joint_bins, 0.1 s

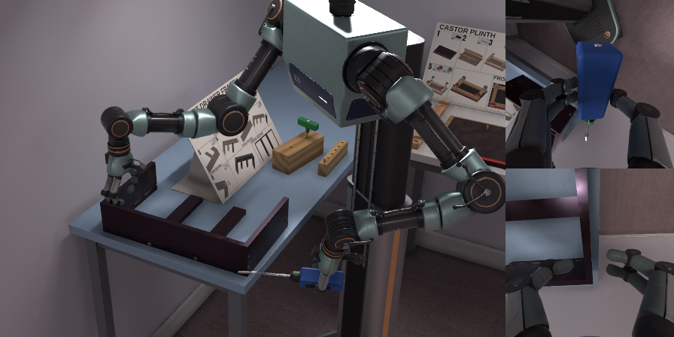R joints 30 -1 73 -1 -103 -38, 574 -230 137, 0 0 -100, 79 62 0, 44, tips 0 -31 129, 12 30 131, -12 30 131. L joints -40 40 125 56 -73 -105, 218 244 87, -4 -43 -90, 50 77 -39, 35, tips 0 30 146, 12 -23 144, -12 -22 144. Torso joints 890. Base. Camera 986 1513 1270, -36 -78 -51, -91 42 0

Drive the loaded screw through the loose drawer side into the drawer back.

128 128 128 128 128 128 88 128 128 128 128 128 128 128 128 128 125 126 129 122 125 114 41 128 128 128 128 128 128 128 128 128 128 128 128 128
